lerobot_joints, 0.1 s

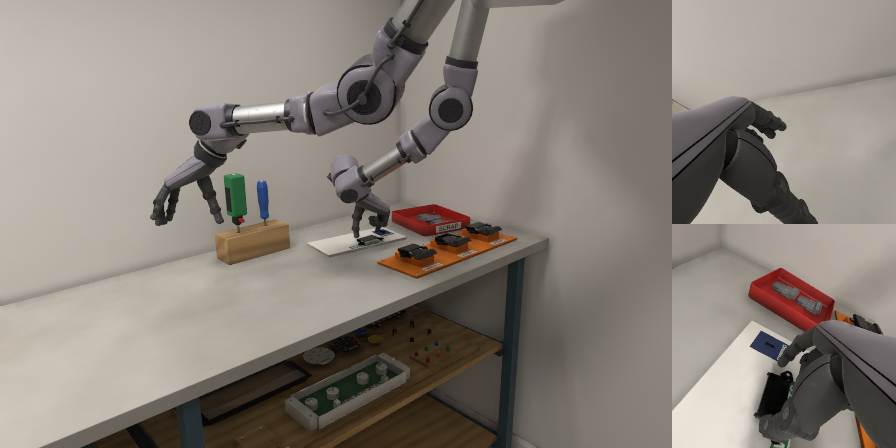R joints 5 5 52 -26 -80 151, 315 -432 836, 14 -14 -98, -75 -66 -1, 40, tips 15 9 124, 24 84 126, 5 44 74, -11 40 66, -27 38 59. L joints 29 -15 55 160 49 -169, 623 5 996, 0 0 -100, -100 0 0, 96, tips 15 12 123, 26 -105 124, 5 -106 125, -16 -106 122, -40 -102 103. Torso joints 788. Base. Camera 114 1005 1298, 19 -94 -29, -98 -19 -3
{"right_j1.pos": 5.0, "right_j2.pos": 5.0, "right_j3.pos": 52.0, "right_j4.pos": -26.3, "right_j5.pos": -80.2, "right_j6.pos": 151.1, "right_grip.pos": 42, "right_thumb_x.pos": 15.4, "right_thumb_y.pos": 8.5, "right_thumb_z.pos": 124.4, "right_index_x.pos": 23.8, "right_index_y.pos": 83.9, "right_index_z.pos": 125.9, "right_middle_x.pos": 5.0, "right_middle_y.pos": 43.7, "right_middle_z.pos": 74.1, "right_ring_x.pos": -11.3, "right_ring_y.pos": 40.1, "right_ring_z.pos": 65.6, "right_little_x.pos": -27.1, "right_little_y.pos": 37.8, "right_little_z.pos": 59.1, "left_j1.pos": 29.0, "left_j2.pos": -15.0, "left_j3.pos": 55.1, "left_j4.pos": 160.0, "left_j5.pos": 48.6, "left_j6.pos": -168.6, "left_grip.pos": 100, "left_thumb_x.pos": 15.0, "left_thumb_y.pos": 12.0, "left_thumb_z.pos": 123.1, "left_index_x.pos": 25.9, "left_index_y.pos": -105.4, "left_index_z.pos": 124.4, "left_middle_x.pos": 5.0, "left_middle_y.pos": -106.2, "left_middle_z.pos": 125.3, "left_ring_x.pos": -16.1, "left_ring_y.pos": -106.3, "left_ring_z.pos": 121.7, "left_little_x.pos": -39.7, "left_little_y.pos": -102.0, "left_little_z.pos": 103.2, "t1.pos": 787.7, "forward.pos": 0.0, "left.pos": 0.0, "turn_left.pos": 0.0}

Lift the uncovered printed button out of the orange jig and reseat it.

{"right_j1.pos": -0.5, "right_j2.pos": 5.2, "right_j3.pos": 64.6, "right_j4.pos": -25.3, "right_j5.pos": -87.0, "right_j6.pos": 148.0, "right_grip.pos": 42, "right_thumb_x.pos": 15.3, "right_thumb_y.pos": 8.4, "right_thumb_z.pos": 124.4, "right_index_x.pos": 23.6, "right_index_y.pos": 83.7, "right_index_z.pos": 125.9, "right_middle_x.pos": 5.0, "right_middle_y.pos": 43.6, "right_middle_z.pos": 73.5, "right_ring_x.pos": -11.6, "right_ring_y.pos": 40.4, "right_ring_z.pos": 65.2, "right_little_x.pos": -27.1, "right_little_y.pos": 37.8, "right_little_z.pos": 59.0, "left_j1.pos": 28.9, "left_j2.pos": -15.0, "left_j3.pos": 55.2, "left_j4.pos": 160.0, "left_j5.pos": 48.6, "left_j6.pos": -168.6, "left_grip.pos": 100, "left_thumb_x.pos": 15.0, "left_thumb_y.pos": 12.0, "left_thumb_z.pos": 123.1, "left_index_x.pos": 25.9, "left_index_y.pos": -105.4, "left_index_z.pos": 124.4, "left_middle_x.pos": 5.0, "left_middle_y.pos": -106.2, "left_middle_z.pos": 125.3, "left_ring_x.pos": -16.1, "left_ring_y.pos": -106.3, "left_ring_z.pos": 121.7, "left_little_x.pos": -39.7, "left_little_y.pos": -102.0, "left_little_z.pos": 103.2, "t1.pos": 787.7, "forward.pos": 0.1, "left.pos": 0.1, "turn_left.pos": 0.0}
